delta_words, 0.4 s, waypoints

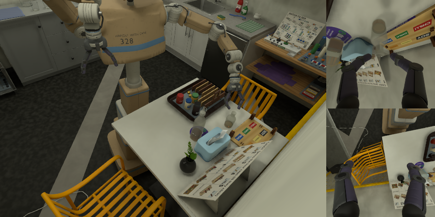R -248 541 763, 0 100 0, 88 0 47, 126, tips 0 -74 146, 0 74 147. L 489 853 864, 4 74 -67, 100 0 6, 45, tips 0 31 146, 0 -30 147. Base. Camera 1947, 5 72 69, 100 -6 0

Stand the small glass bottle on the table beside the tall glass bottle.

R near 1i500500500 L left 2 down 30 near 29 tipaway 0 open 1t500501500
